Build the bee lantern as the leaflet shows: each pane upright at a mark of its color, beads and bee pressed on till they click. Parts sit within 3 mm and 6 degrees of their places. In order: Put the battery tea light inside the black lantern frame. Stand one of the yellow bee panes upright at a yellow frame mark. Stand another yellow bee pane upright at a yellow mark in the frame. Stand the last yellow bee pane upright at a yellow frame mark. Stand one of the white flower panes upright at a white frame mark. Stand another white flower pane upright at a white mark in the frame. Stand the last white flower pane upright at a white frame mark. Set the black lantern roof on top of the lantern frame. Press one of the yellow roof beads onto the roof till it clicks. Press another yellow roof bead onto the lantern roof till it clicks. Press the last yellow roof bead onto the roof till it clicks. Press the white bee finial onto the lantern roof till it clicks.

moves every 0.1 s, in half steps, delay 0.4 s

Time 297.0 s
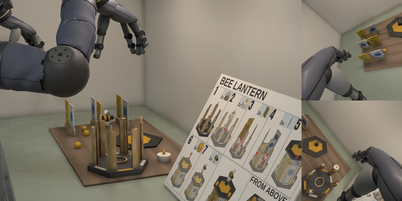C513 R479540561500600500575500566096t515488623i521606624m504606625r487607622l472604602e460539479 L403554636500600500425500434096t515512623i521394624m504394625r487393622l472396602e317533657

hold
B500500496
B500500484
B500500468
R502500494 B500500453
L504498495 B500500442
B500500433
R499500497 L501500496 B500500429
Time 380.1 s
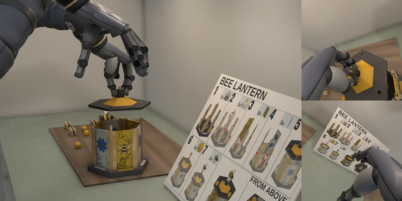C513 R481540490500600500597500526096t515488623i521606624m504606625r487607622l472604602e428539426 L478568568500600500431500428015t514467623i525437625m506438625r490457556l478458550e407518610

Lt503472488i498517493
Lm499513494
hold
L499502502504498501500
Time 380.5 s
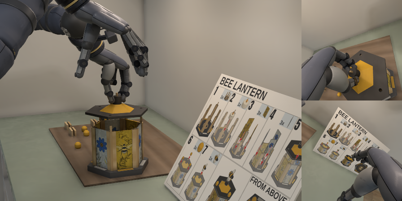C513 R481540491500600500597500526096t515488623i521606624m504606625r487607622l472604602e428539426 L477571565500600500431500428015t516468624i524437625m506439625r490457556l478458550e408520609

L497508501506496500500
L498514499i496517494
L498520499504498500500
L498522499
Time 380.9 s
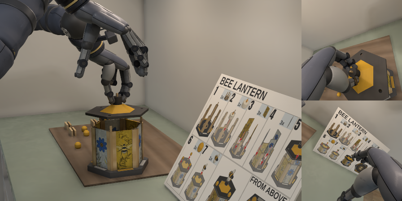C513 R481540490500600500597500526096t515488623i521606624m504606625r487607622l472604602e428539426 L477571565500600500431500428014t515467624i525437625m505439625r490457556l478458550e408520609

L500522500
L500520500
L498518499t503474489
L500510500
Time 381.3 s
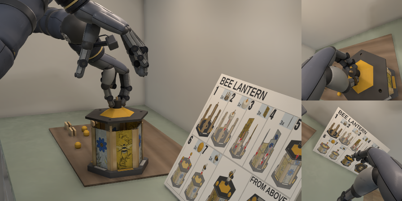C513 R481540490500600500597500526096t515488623i521606624m504606625r487607622l472604602e428539426 L477575565500600504433503426014t515467623i525437625m505439625r490457556l478458550e409522607

hold
hold
hold
L498500499t501486496i498509497m501506497
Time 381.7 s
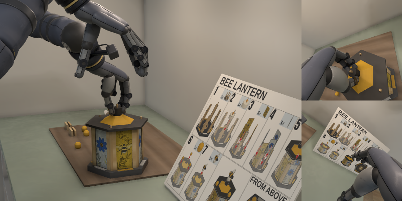C513 R481540490500600500597500526096t515488623i521606624m504606625r487607622l472604602e428539426 L477579565500600504433503426014t515467623i525437625m505439625r490457556l478458550e409524607

Lt499500500i500501500m500501500
L499502502t500501500i500499500m500499500
Lt500502500i500497500m499497500
Lt500503500i500496500m500496500
L500500500t500507500i500492500m500491500r500501502l500501501
Lt500507500i499495500m501493500r500503503l500501503
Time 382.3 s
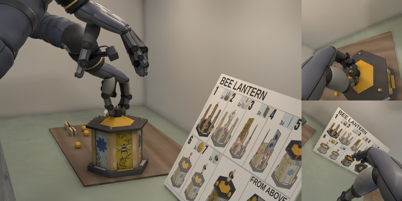C513 R481540490500600500597500526096t515488623i521606624m504606625r487607622l472604602e428539426 L477579565500600504433503426017t515469624i525436626m505439625r490457556l478458550e409524607

Lm501495500r500502506l501503504
Lr500501504l501501506
Ll501501503
Lr500500502l500500502
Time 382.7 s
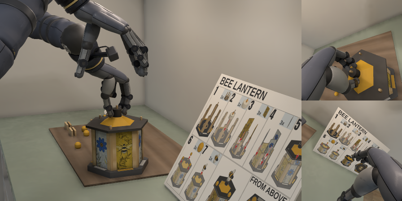C513 R481540490500600500597500526096t515488623i521606624m504606625r487607622l472604602e428539426 L477579565500600504433503426028t515474624i525430626m505432625r490458557l478459551e409524607

L500498500r500500502l500500502
L500490500r500500502
L500480500r500500502
L497466501t500498500i500502500m500501500r500500503l501500502e497476501
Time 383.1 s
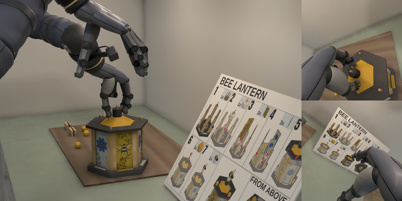C513 R481540490500600500597500526096t515488623i521606624m504606625r487607622l472604602e428539426 L477579565500600504433503426034t515477624i524428625m506429625r490459562l479461556e409524607

L497454503t501491499i499505499m500504499r500500501l501500500e494466504
L489462513t500497500i500502500m500502500r500500501l500500501e492480516
L478490528t500502500i500499500m500499500e487496534
L464520548t499505501l500500501e478508556
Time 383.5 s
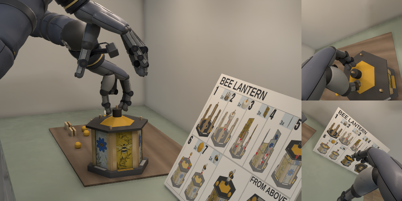C513 R481540490500600500597500526096t515488623i521606624m504606625r487607622l472604602e428539426 L477575565500600504433503426033t515477624i524429625m506429625r490460565l479461559e409522608

L451540565497498501500e466514575
L444548572
L441550574
L441550574498500499500
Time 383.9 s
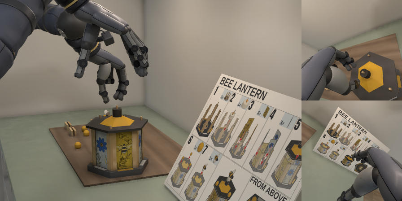C513 R481540490500600500597500526096t515488623i521606624m504606625r487607622l472604602e428539426 L473572571500600504433503426031t515476624i524430625m506430625r490460566l478461559e406520614

L441550574
L442550576497498501500e438520570
L442552576e437516563
L449554566497500501500e440522554
